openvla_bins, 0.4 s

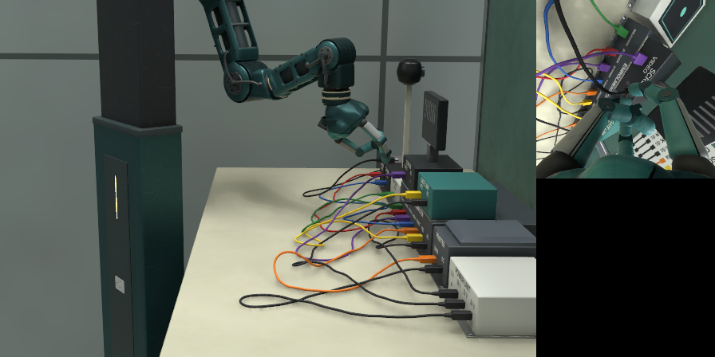R 240 -42 1626, 67 72 19, 75 -65 -13, 20, tips 0 29 103, 12 7 150, -11 6 150. Base. Camera 480, 1 -97 -23

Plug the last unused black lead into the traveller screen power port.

130 130 119 128 127 129 10 128 128 128 128 128 128 128 128 128 128 128 128
